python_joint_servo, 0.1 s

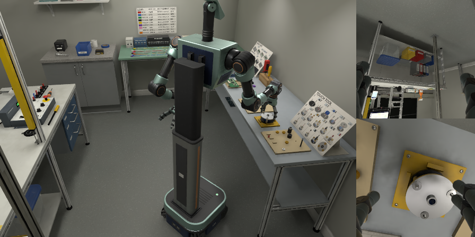R joints 17 4 80 6 -96 -70, 516 -260 950, 2 3 -100, 35 94 3, 106, tips 0 -62 146, 12 62 147, -12 61 147. L joints -41 7 102 1 -111 84, -27 299 882, -76 10 -65, -14 -99 0, 126, tips 0 75 145, 12 -74 147, -12 -74 147. Torso joints 920. Base. Camera -1138 -912 1964, 60 59 -54, 69 -72 -1
right.servo_j([0.304, 0.073, 1.396, 0.100, -1.684, -1.227])
right.gripper.move(0.106)
right.move_thumb(0.000, -0.062, 0.146)
right.move_index(0.012, 0.062, 0.147)
right.move_middle(-0.012, 0.061, 0.147)
left.servo_j([-0.711, 0.130, 1.788, 0.026, -1.940, 1.468])
left.gripper.move(0.126)
left.move_thumb(0.000, 0.075, 0.145)
left.move_index(0.012, -0.074, 0.147)
left.move_middle(-0.012, -0.074, 0.147)
torso.move(0.920)
base.move(0.000, 0.000, 0.000)

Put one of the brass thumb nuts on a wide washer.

right.servo_j([0.289, 0.100, 1.417, 0.127, -1.692, -1.264])
right.gripper.move(0.092)
right.move_thumb(0.000, -0.057, 0.145)
right.move_index(0.012, 0.051, 0.147)
right.move_middle(-0.012, 0.050, 0.147)
